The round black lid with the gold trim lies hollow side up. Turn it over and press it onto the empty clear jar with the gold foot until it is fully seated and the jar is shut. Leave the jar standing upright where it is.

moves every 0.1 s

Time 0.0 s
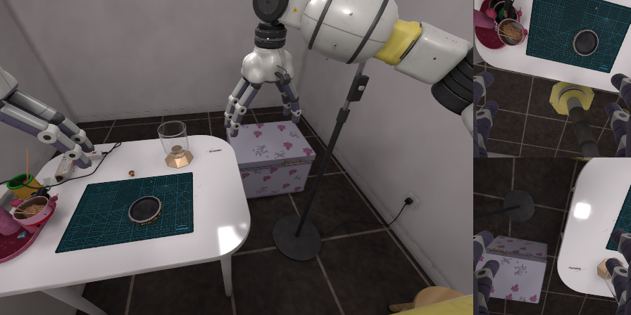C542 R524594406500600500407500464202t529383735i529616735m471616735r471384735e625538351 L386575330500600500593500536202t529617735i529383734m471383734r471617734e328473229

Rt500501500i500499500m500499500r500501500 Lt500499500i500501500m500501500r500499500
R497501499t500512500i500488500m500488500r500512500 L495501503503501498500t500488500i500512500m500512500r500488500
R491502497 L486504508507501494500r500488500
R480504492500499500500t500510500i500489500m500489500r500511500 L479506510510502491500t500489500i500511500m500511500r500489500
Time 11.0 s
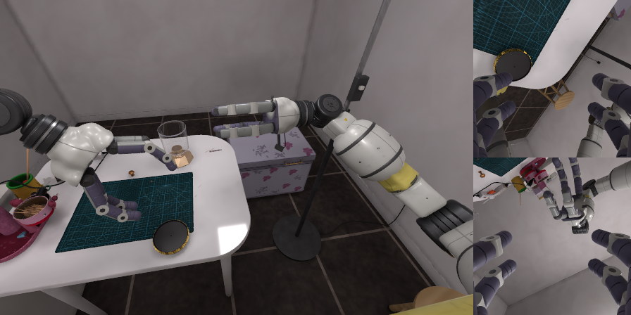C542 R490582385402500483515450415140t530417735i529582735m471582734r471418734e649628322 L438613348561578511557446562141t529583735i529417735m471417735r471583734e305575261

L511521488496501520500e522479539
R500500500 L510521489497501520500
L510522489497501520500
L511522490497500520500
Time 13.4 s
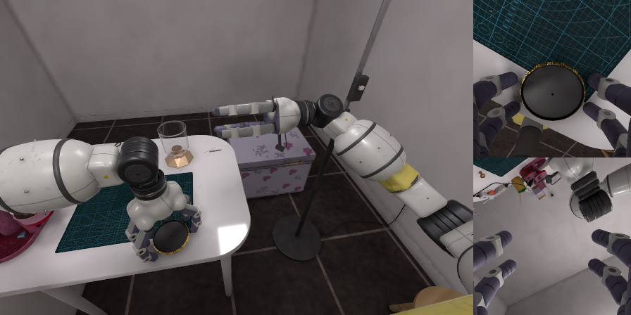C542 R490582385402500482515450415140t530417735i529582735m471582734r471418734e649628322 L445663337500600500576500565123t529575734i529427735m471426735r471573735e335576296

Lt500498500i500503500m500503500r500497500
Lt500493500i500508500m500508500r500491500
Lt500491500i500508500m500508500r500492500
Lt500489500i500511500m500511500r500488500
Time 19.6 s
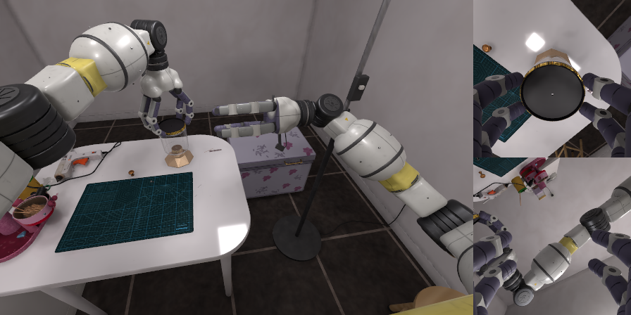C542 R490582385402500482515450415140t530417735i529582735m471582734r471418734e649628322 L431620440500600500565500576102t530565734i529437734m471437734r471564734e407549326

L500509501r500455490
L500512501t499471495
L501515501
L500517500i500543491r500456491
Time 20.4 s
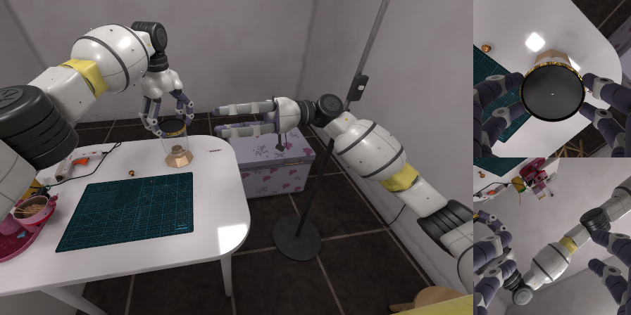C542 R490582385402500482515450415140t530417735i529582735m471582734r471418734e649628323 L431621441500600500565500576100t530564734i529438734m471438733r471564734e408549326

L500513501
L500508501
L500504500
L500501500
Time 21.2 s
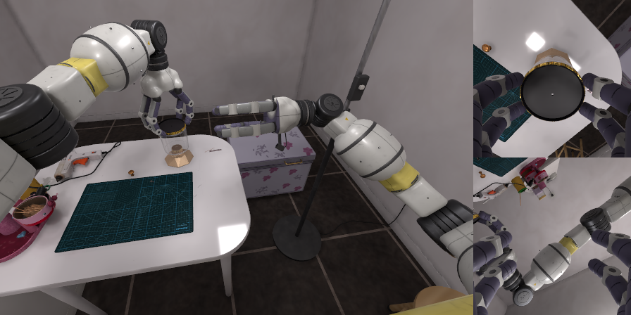C542 R490582385402500482515450415140t530417735i529582735m471582734r471418734e649628322 L431620440500600499565500576100t530564734i529438734m471438734r471564734e408549326

hold
hold
L500500500
L500502500t500478497i500533494m500533495r500466495
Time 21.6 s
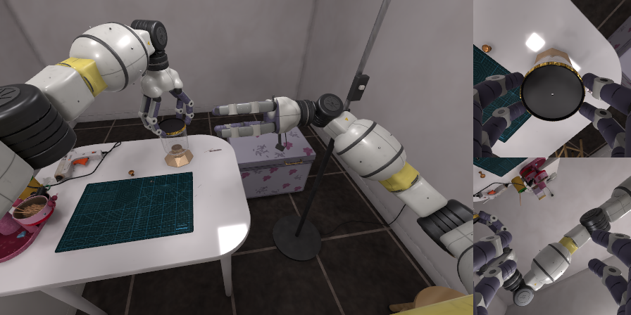C542 R490582385402500482515450415140t530417735i529582735m471582734r471418734e649628322 L431620440500600500565500576100t530564734i529438734m471438734r471563734e407549326

Lt500493499i500511499m500511499r500488499
Lt500501500i500499500m500499500r500501500
Lt500503500i500497500m500497500r500503500
Lt500505500i500495500m500495500r500504500
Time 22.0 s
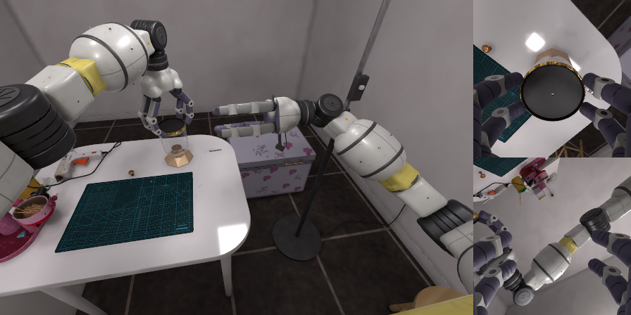C542 R490582385402500482515450415140t530417735i529582735m471582734r471418734e649628322 L431620440500600500565500576105t530566734i529436734m471436734r471566734e407549326

Lt500510500i500488500m500489500r500510500
Li500488500m500489500
Lt500504500i500493500m500493500r500505500
Li500499500m500499500
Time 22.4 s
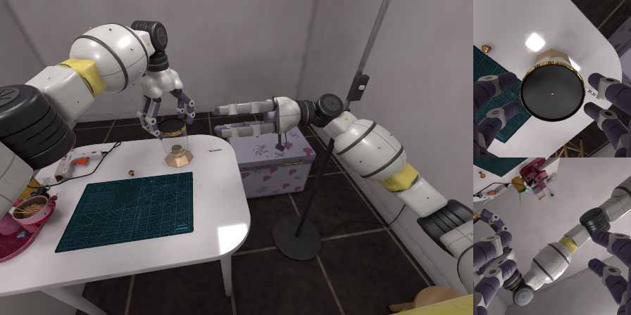C542 R490582385402500482515450415140t530417735i529582735m471582734r471418734e649628322 L431621440500600500565500576125t530575734i529425734m471425734r471575734e407549326

hold
L500499500t500505500i500495500m500494500r500506500
L500495500t500517500i500483500m500482500r500518500
L500489500t500517500i500483500
L500479498m500488500
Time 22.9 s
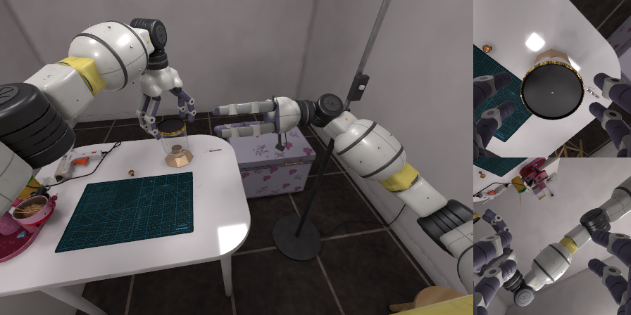C542 R490582385402500482515450415140t530417735i529582735m471582734r471418734e649628322 L431618440500600500565500576151t530589734i529412735m471412734r471588734e407548326

L500471495i500495500
L499464488
L499460483
L498464479m500499500
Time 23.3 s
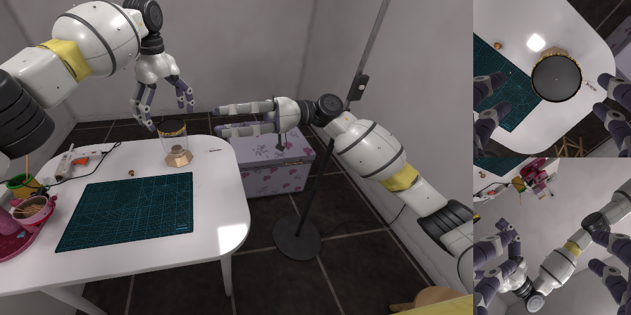C542 R490582385402500482515450415140t530417735i529582735m471582734r471418734e649628322 L431604436499600501565500576160t530592734i529407735m471408734r471592734e399541324

L498471480
L498481484
L499489490
L500495495
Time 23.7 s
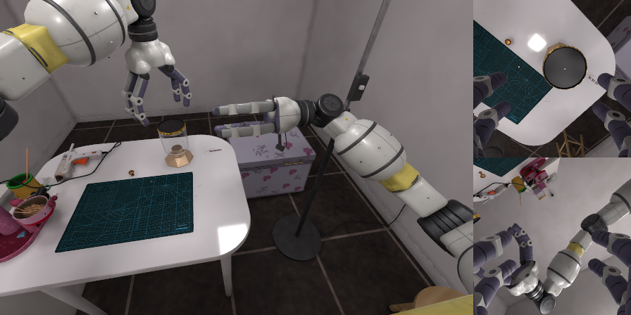C542 R490582385402500482515450415140t530417735i529582735m471582734r471418734e649628322 L430595430499600501565499576160t530592734i529407735m471408734r471592734e389537321

hold
hold
hold
hold
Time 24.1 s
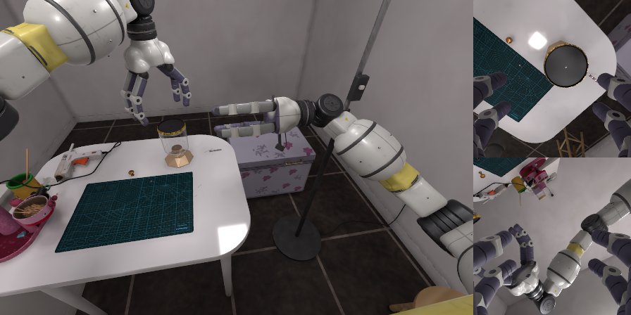C542 R490582385402500482515450415140t530417735i529582735m471582734r471418734e649628322 L430594429500600500565500576160t530592734i529407735m471408734r471592734e390537321

hold
hold
hold
hold
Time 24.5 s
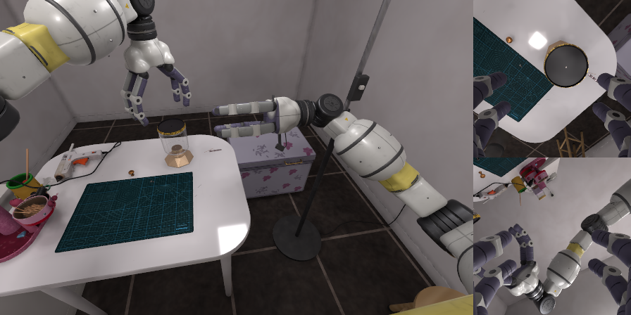C542 R490582385402500482515450415140t530417735i529582735m471582734r471418734e649628322 L430594429500600500565500576160t530592734i529407735m471408734r471592734e390537321

hold
hold
hold
hold
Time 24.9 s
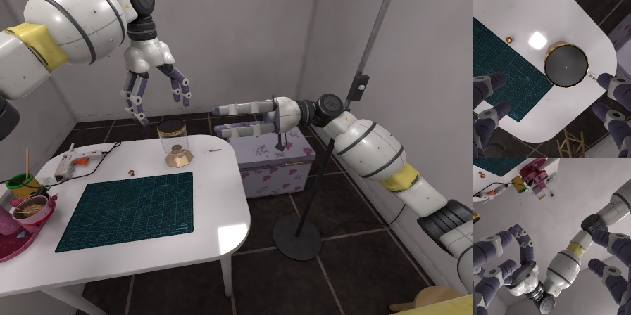C542 R490582385402500482515450415140t530417735i529582735m471582734r471418734e649628322 L430594429500600500565500576160t530592734i529407735m471408734r471592734e390537321

done
